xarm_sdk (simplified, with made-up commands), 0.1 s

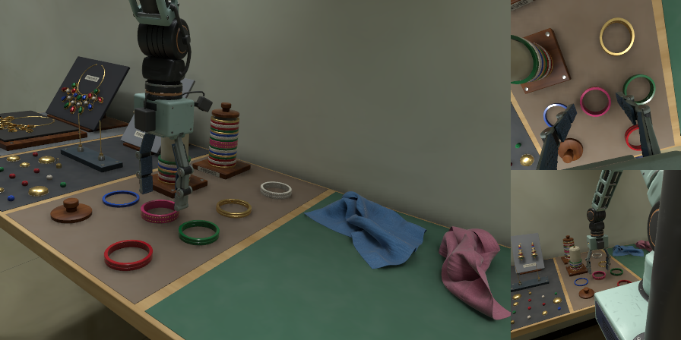R 483 1 47, 0 -1 -100, -3 -100 1, 90. Base. Camera 14 -524 355, 78 53 -34, 59 -80 9
arm.set_servo_cartesian([483.0, 1.2, 47.1, 179.6, -0.2, -1.9])
arm.set_gripper_position(553)
base.move(0.0, 0.0, 0.0)

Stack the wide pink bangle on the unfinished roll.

arm.set_servo_cartesian([482.1, 2.3, 43.1, 179.6, -0.2, -1.9])
base.move(-0.1, 0.0, 0.0)
